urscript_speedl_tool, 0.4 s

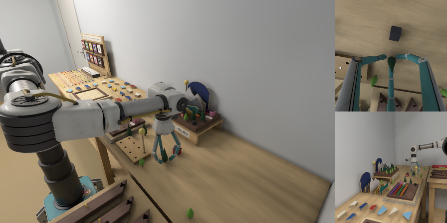R -24 525 545, 0 100 0, 38 0 -93, 34, tips 0 -23 199, 20 12 199, -20 12 199. Base. Camera 554, -1 48 88, 100 2 0

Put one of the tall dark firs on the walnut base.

speedl(in_tool([0.000, 0.000, 0.000, 0.00, 0.00, 0.00]), a=5)
rq_move(225)
set_thumb([0.000, 0.011, 0.000])
set_index([-0.008, -0.004, 0.000])
set_middle([0.008, -0.003, 0.000])
set_base([0.000, 0.000, 0.000])
